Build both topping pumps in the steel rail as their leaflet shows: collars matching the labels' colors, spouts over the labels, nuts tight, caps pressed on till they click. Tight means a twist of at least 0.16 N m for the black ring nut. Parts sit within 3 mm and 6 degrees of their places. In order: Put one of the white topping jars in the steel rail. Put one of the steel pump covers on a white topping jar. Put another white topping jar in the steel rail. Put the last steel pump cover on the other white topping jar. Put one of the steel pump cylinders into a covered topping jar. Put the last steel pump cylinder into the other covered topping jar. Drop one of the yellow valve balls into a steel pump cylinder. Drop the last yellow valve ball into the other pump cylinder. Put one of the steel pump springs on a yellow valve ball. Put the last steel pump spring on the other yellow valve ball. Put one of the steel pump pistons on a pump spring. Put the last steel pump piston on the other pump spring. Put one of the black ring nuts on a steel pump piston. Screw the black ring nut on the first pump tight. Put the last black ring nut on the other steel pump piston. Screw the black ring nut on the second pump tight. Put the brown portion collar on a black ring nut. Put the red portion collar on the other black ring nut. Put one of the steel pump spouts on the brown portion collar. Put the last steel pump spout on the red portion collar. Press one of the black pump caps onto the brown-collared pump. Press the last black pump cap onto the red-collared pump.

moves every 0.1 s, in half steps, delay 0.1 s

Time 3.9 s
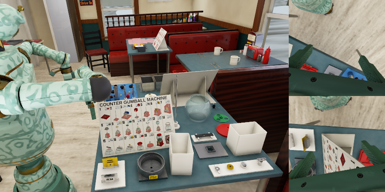C528 R428635466500600500461500592110e459569402 L375634535500600499460501592110e310566565

hold
R500488500
R501472498
R509450496
R522432495 L498498499
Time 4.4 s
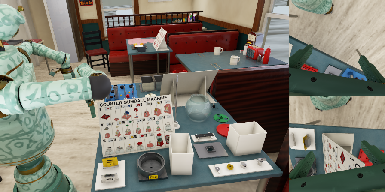C528 R428632466500600500460500592110e459567402 L375635536500600499460501592110e310566565

R538434493500512500500
R546450491500530500500
R558472489500552500500
R568486488500570500500
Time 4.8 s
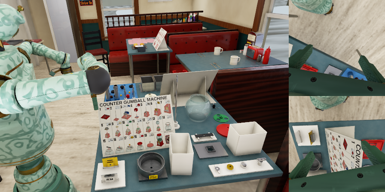C528 R436620464500600500474500597110e460559398 L375634535500600499460501592110e310566565

R581496487500578500500
R592504484500580500500e506518468
R589508485500572500500e505522473
R579510486500562500500
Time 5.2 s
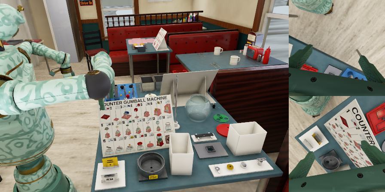C528 R451619462500600500523500597110e462561391 L375634535500600499460501592110e310566565

R561508489501548498500
R542504493499534497500
R524502496498518499500
R510500499500506500500
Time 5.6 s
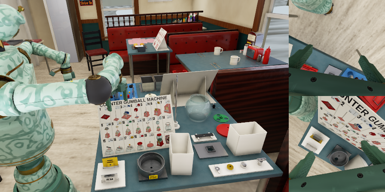C528 R466621459500600500558500582110e462563387 L375634535500600499460501592110e310566565

hold
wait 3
R498498499
hold
hold
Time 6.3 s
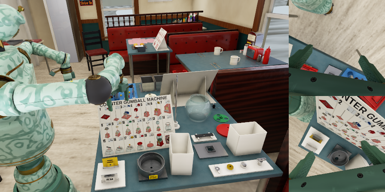C528 R466621459500600500559500581110e462563387 L375634535500600499460501592110e310566565

hold
R498500499 B498498500
B495493501
B489486502
B484479503
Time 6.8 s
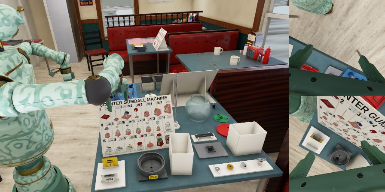C528 R465621458500600500558500581110e462563386 L374635534500600499460501592110e310566564

B479472504
B475467505
B471462506
B469460506
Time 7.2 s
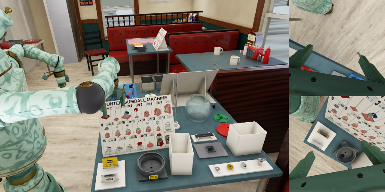C528 R462621444500600500557500582110e459563374 L370635519500600499459501591110e305566550

B467458506
B467457506
B468458506
B470460506
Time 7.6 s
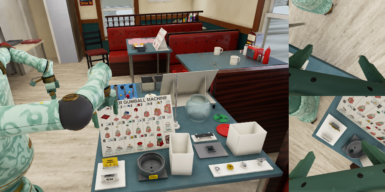C528 R456621424500600500556500583110e455563355 L363634498500600499457501590110e298566528

L500500500 B473464505
B477470504
B481476503
B486482503
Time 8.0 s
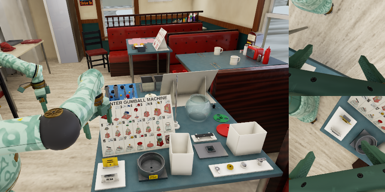C528 R452621408500600500555500584110e452563338 L358634480500600500456500590110e292566509

B492489502
B497494501
B501493500
B504486501
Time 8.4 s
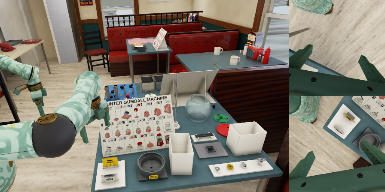C528 R451621404500600500554500584110e451563332 L357634475500600499456501590110e290566502

B507477502
B509468503
B512460504
B513453505
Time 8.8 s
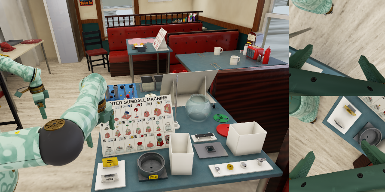C528 R457621398500600500554500584110e458563326 L362635469500600499455501589110e296566495

B515446505
B516441505
B518436506
B519433506
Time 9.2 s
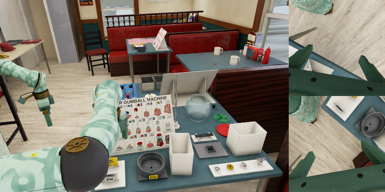C528 R474621380500600500553500585110e473563311 L378634450500600499454501589110e309566478

B520430506
B519431506
B519429507
B519431507
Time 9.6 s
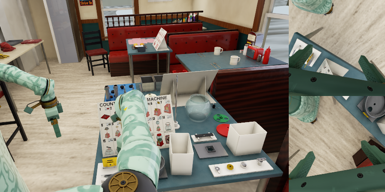C528 R494621361500600500551500586110e494563292 L397635429500600499452501588110e327566456

B518435506
B517438505
B516443505
B514449505
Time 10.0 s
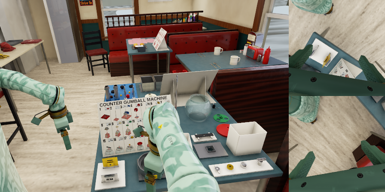C528 R513621343500600500550500587110e515563273 L415634409500600499451501587110e345566434

B512455504
B510463503
B508472502
B505481502
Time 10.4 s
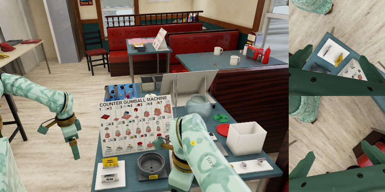C528 R525621332500600500549500587110e529563261 L426634397500600500450500586110e357566420

B503490501
hold
B501499501
B503499503
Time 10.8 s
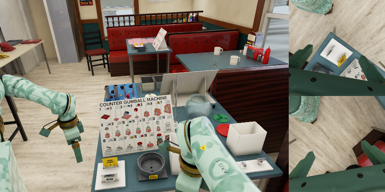C528 R528621329500600500548500588110e533563258 L429634394500600500449501586110e361566416

B505498504
B507497504
B509496506
B510495507
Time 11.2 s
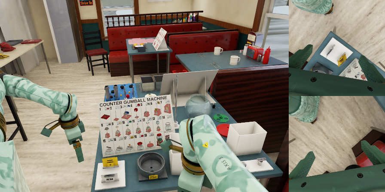C528 R530621330500600500548500588110e536563259 L430634394500600499449501586110e362566416

B512495508
B514494509
B515493511
B516492512
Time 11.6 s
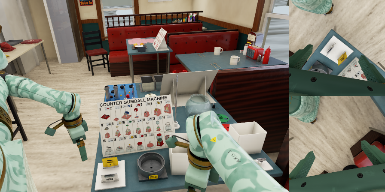C528 R535621334500600500545500589110e542563262 L433634396500600499446501584110e364566415

B518491513
B520491514
B521490514
B523489515
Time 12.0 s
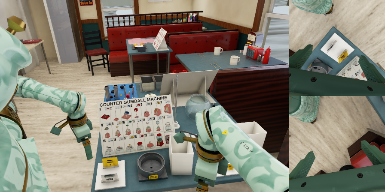C528 R542621340500600500542500591110e551563268 L438634397500600499443501582110e367566414

B524489517
B525489518
B526488518
B528487519
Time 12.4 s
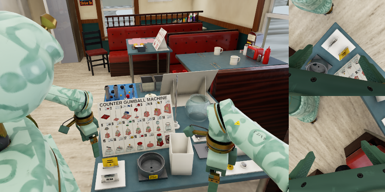C528 R550621347500600500537500593110e562563276 L443634399500600499439501579110e372566413

B529487520
B529487520
B529486520
B530486521
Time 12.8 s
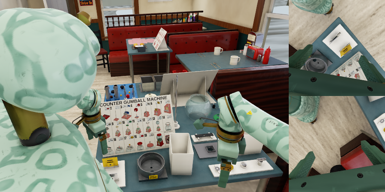C528 R558621355500600500532500595110e575563286 L449634402500600499435501576110e378566412

B531486522
B532485522
B532485522
B533485523
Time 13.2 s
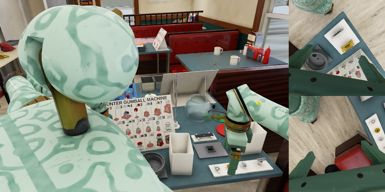C528 R569621367500600500526500597110e589563297 L457635406500600499430501572110e384566411

B534485523
B533485523
B533485522
B533485523
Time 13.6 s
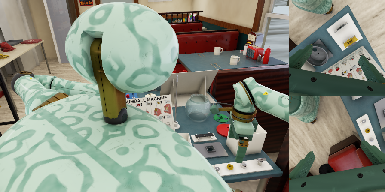C528 R577621378500600500520500598110e603563311 L463635410500600499426501567110e391566410

B533485523
B533485523
B533485522
B533485522
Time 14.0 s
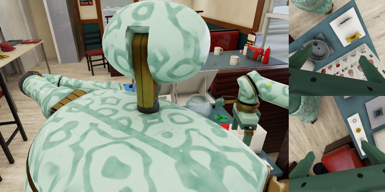C528 R586621390500600500514500599110e616563325 L470634415501600500422501562110e398566410

B532485522
B531486522
B530486521
B530486521
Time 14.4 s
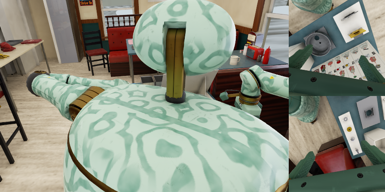C528 R593621402500600500507500600110e628563339 L476634420500600500418501557110e405566411

B529487520
B528487520
B527488518
B526488518
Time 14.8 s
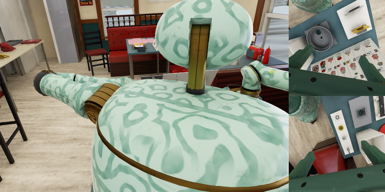C528 R600621416500600500501500600110e638563353 L482635425501600500414501552110e411566412

B525489517
B524489517
B522490515
B521490514
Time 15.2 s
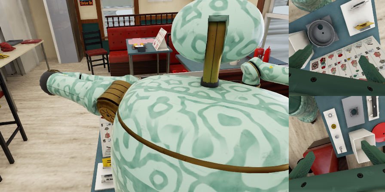C528 R605621426500600500496500600110e645563366 L486634430501600500412501547110e416566413

B519491513
B518491513
B516492512
B515493510
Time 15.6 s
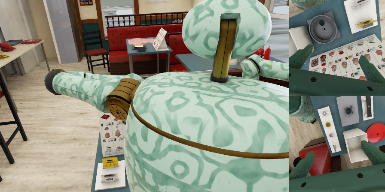C528 R608621433500600500492500600110e651563376 L489634433501600500410501544110e420566414

B513494509
B512495508
B510496507
B508496505
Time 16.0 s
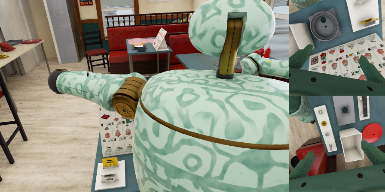C528 R610621440500600500489500599110e655563383 L491634436501600500409501542110e423566414

B506497504
B505498504
B503498502
hold
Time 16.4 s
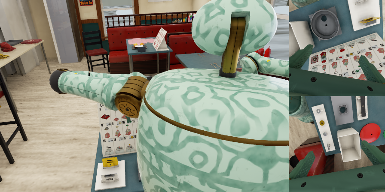C528 R611621442500600500488500599110e656563387 L492634437501600500409501541110e424566415

hold
hold
hold
hold
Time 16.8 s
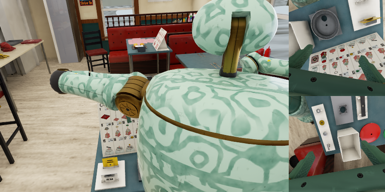C528 R611621442500600500488500599110e657563387 L493634437501600500409501541110e424566415

hold
hold
R500504500 L500504500
R500518500e501500503 L500518500e501512503
R500536500e503506507 L500536500497500501500e503526507
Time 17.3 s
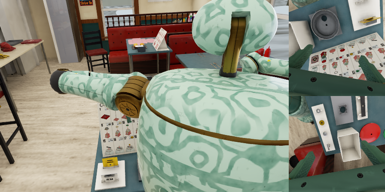C528 R611621442500600500488500599110e657563387 L493635437501600500409501541110e424566415

R500550500e505520508 L501552503e505544510
R502550501e505526508 L502554504496500502500e505550510
R502538501e506524506 L502546504e505544510
R499536497e506526509 L500546500496500502500e505542510
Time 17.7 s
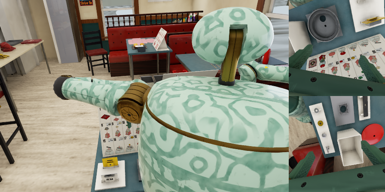C528 R611630443500600500488500599110e658567388 L493643437500600498409501541110e425574417

R499538497e506528509 L500548500496500502500e504542512
R501534498e507526507 L502544501e504534512
R501518498e506514506 L502526501e503518507
R499502497e501500503 L500506500500500500500
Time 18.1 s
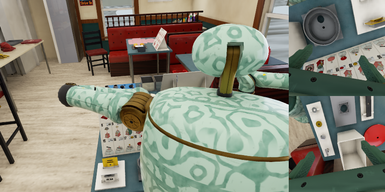C528 R611639442500600500488500599110e659573390 L493654438499600495409501540110e426583419

hold
hold
hold
R503502502
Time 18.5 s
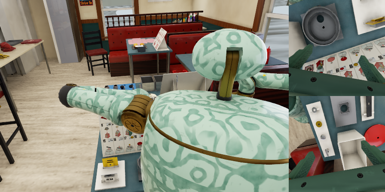C528 R611639442500600500488500599110e659572390 L493655438499600495409501540110e426584419

R515506510
R532512520
R552520534
R567526544
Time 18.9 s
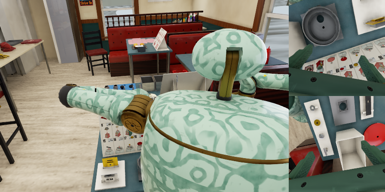C528 R613640444500600500488500599110e660573390 L493655438499600495409501540110e426584419

R570528546
R567526544
R552520534
R535512524
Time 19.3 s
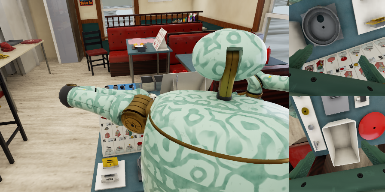C528 R628646453500600499488501599110e660577390 L493655438499600495409501540110e426584419

R517506511
hold
hold
hold
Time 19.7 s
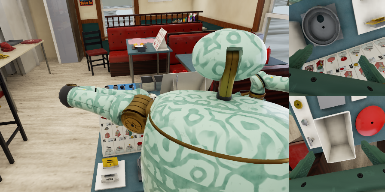C528 R633648456500600499488501599110e659578391 L493655438499600495409501540110e426584419

R500524500
R500550500500502500500
R500568500
R500568500
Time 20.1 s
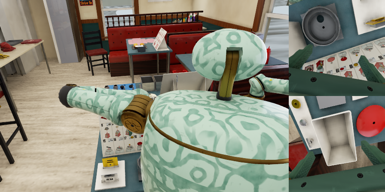C528 R633651456500600499488501599110e659581392 L493655438499600495409501540110e426584419

R498560499503500499500
R498544499
R500524500
hold
